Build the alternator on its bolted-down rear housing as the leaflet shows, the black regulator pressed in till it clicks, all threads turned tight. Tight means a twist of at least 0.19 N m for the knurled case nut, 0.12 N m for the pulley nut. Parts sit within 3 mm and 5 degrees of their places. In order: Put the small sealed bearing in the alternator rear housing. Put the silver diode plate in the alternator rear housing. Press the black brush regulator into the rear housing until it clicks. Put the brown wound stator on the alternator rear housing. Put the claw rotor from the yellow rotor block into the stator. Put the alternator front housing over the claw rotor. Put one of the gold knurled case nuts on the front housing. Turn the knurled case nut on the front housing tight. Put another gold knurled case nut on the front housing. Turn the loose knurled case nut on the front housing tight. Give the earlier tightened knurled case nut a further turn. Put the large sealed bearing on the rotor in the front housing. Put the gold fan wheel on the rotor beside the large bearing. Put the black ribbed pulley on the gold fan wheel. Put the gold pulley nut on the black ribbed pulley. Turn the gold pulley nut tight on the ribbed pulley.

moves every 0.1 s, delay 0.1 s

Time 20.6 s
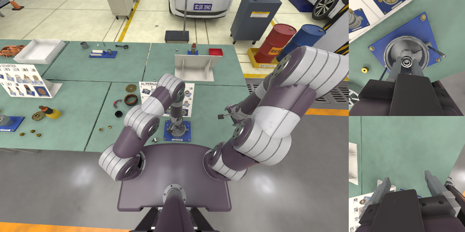C562 R588663333519593532536524410094e566543296 L506710337507599508576500435030e496584323 E500562

hold
hold
L499506499500500499500
L498513498
L498519498
L499522499
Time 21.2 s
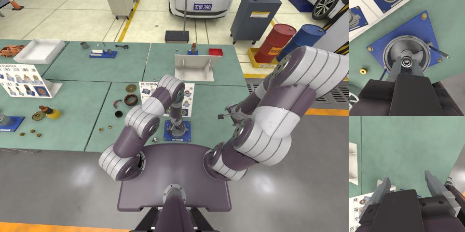C562 R588663333519593532536524410094e566543296 L506715336507599508576499434030e497589325 E500562

L500518499
L500510499
L499507499
L499505500
L499503499501500500500
